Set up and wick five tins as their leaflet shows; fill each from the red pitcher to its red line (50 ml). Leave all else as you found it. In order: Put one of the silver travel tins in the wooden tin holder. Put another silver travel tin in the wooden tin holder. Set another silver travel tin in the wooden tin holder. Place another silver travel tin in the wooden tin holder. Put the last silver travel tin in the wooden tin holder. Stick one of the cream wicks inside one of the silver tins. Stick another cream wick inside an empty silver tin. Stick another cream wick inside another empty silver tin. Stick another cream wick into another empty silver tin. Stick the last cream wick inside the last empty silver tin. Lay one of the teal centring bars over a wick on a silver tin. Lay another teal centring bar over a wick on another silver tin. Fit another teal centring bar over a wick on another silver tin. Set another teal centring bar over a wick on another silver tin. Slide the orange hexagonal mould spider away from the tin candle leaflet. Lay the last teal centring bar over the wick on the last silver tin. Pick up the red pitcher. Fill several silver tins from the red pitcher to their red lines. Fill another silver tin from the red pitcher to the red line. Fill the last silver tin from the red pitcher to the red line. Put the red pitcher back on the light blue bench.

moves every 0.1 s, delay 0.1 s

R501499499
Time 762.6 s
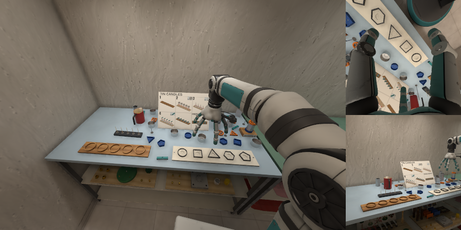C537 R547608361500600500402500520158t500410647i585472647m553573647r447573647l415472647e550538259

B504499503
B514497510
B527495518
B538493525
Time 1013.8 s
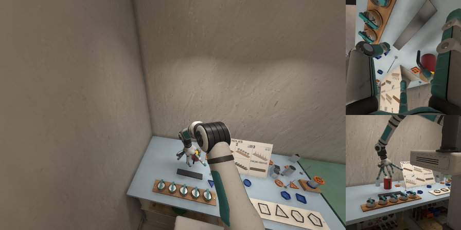C537 R540710382531594485544500590103t500440647i612464630m535548646r465548646l387464629e536579319

R508502517499482496500
R508502516499482496500
R509503516500483495500
R509502516500483495500
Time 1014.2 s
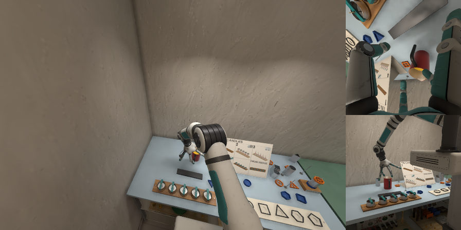C537 R543711389539592491521500598103t500440647i612464630m535548646r465548646l387464629e535584321

R508502516500482495500
R508502516501482496500
R509502516501482496500
R509502516501483495500
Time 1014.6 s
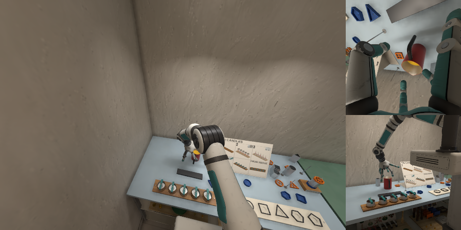C537 R547713398547588505490500600103t500440647i612464630m535548646r465548646l387464629e534586323

R509502516501483495500
R508502516502482496500
R509502515502482496500
R508502514502483496500
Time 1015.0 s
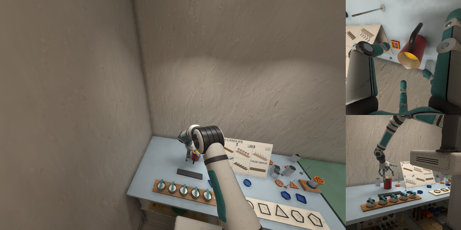C537 R551714406550585519464500593103t500440647i612464630m535548646r465548646l387464629e535588324

R507502513502485497500
R506502510502488497500
R505504506502491498500
R503505503501495499500
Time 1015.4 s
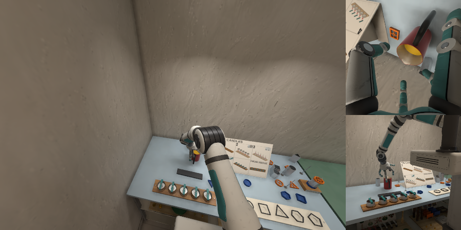C537 R553715412549582530447501585103t500440647i612464630m535548646r465548646l387464629e536589324

R502505501501498500500
hold
hold
hold
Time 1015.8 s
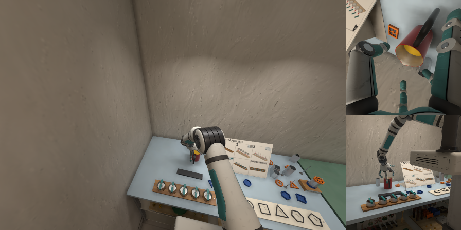C537 R554718413548581534443500582103t500440647i612464630m535548646r465548646l387464629e536590325

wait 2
R501505499
R501512498
R501519498
R500523499
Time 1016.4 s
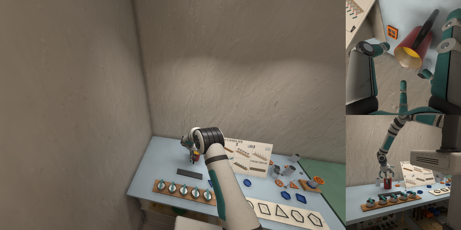C537 R554721413548581534443500582103t500440647i612464630m535548646r465548646l387464629e536592326

R501526499
R501525499
R501521498
R501517498
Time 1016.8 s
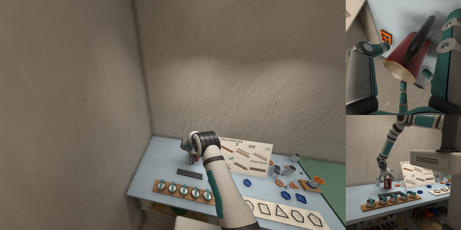C537 R554732413548581533443500582103t500440647i612464630m535548646r465548646l387464629e536601329

R500511499
R500506499
R501502499
hold
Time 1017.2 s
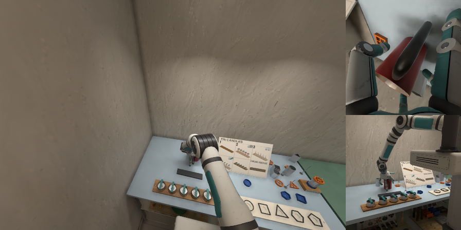C537 R554738413548581534443500582103t500440647i612464630m535548646r465548646l387464629e535606330

hold
hold
Rt500504500i501500499m498497500r502497500
Rt500507500m496494500r504494500
Rt500510500m494492500r506492500
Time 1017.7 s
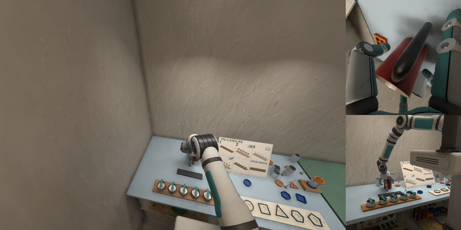C537 R554738413548581534443500582100t500442647i612464630m534547646r466547646l387464629e536606330

Rt500511500m493491500r507491500
Rt500511500m493491500r507490500
Rt500511500m493491500r507490500
Rt500505498i501499499m498498499r502496499
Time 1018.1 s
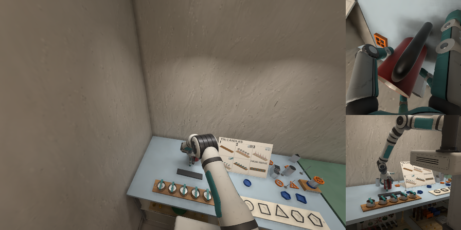C537 R554738413548581534443500582081t500452647i611464631m528539646r472540647l387464629e536606330

Rt500515495i499500501m494491497r507489496l503501502
Rt500524491i496501504m489483494r513482493l506502505
Rt500526491i493502506m488482494r514480493l506502505
R500498499t500527491i493502506m487481494r514479493l506502505
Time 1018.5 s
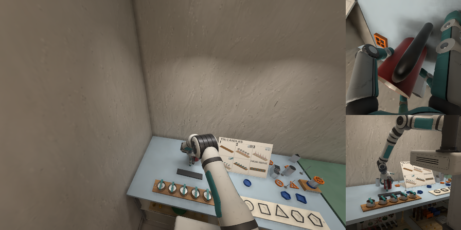C537 R554738413548581534443500582078t500454646i609464633m527538646r472539646l391465633e536606330

Ri494502505m487481493l506502505
R500497499i495502504l506502504
R500495499l506502504
R500491499t500526491l507502504
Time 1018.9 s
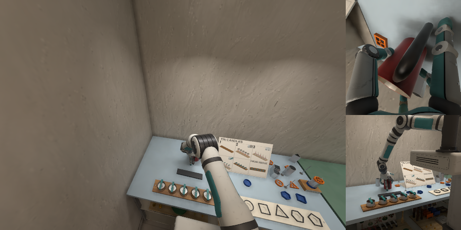C537 R554738413548581534443500582078t500454646i602467639m527538646r473539646l399468639e536606330

R501487499l507502504
R498485495i499500501l507502504
R493484490498500500500l507502503
R486484484497499501500
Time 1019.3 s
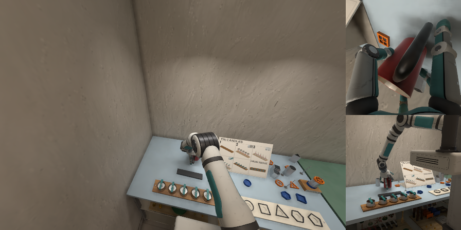C537 R553733411548581533443500582078t500454646i600467640m527538646r473539646l407470643e535602329

R481485479496499502500
R476486474495499502500
R471486470495498502500
R469486468494498503500
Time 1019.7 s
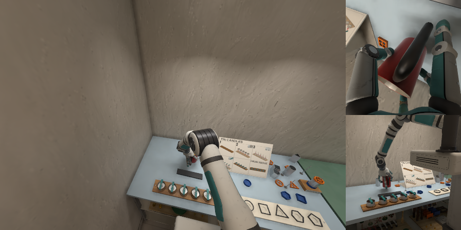C537 R545728404545584530441503581078t500454646i599467640m527538646r473539646l411471645e531594325

R469486467494498503500
R469486467494499502500
R469486467493499502500
R469486467493498503500
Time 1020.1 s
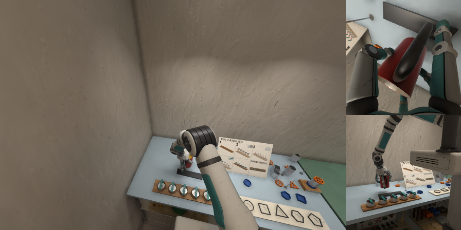C537 R529722388541588523439508578078t500454646i599467640m527538646r473539646l411471645e525585319

R469486467494498503500
R469486467494498502500
R469486468493498502500m488480493r512478493l500500501
R469487468493498503500
